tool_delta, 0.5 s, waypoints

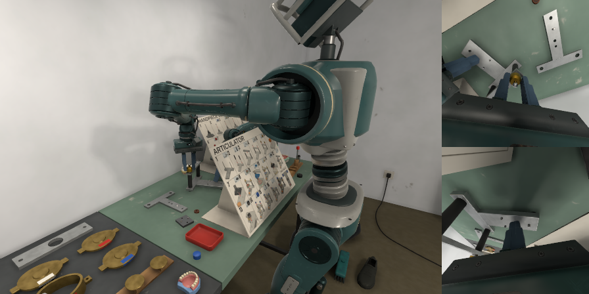R -25 478 973, -34 84 -42, 94 31 -14, 0. L -134 401 932, 0 100 -1, -95 0 -31, 24. Base. Camera 510, 0 32 95, 100 1 0

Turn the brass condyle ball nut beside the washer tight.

R503502507499501501500 L498503502500500467515 B500500500
